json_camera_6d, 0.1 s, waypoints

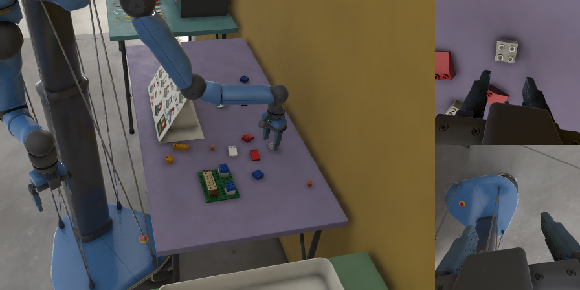R -501 163 1382, -4 76 65, -75 41 -53, 94. L 216 -18 1806, -4 76 65, 63 53 -58, 49. Base. Camera 1969, 4 -76 -65
{"right": {"position": [-0.501, 0.163, 1.382], "rotation": [0.664, 0.505, -0.552, -0.747, 0.408, -0.525], "gripper": 0.094}, "left": {"position": [0.216, -0.018, 1.806], "rotation": [0.778, -0.380, 0.501, 0.627, 0.525, -0.575], "gripper": 0.049}, "base": [0.000, 0.000, 0.000]}

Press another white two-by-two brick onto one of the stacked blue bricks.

{"right": {"position": [-0.501, 0.164, 1.382], "rotation": [0.664, 0.505, -0.551, -0.747, 0.407, -0.526], "gripper": 0.094}, "left": {"position": [0.229, -0.024, 1.825], "rotation": [0.756, -0.406, 0.514, 0.654, 0.508, -0.561], "gripper": 0.049}, "base": [0.000, -0.001, 0.000]}
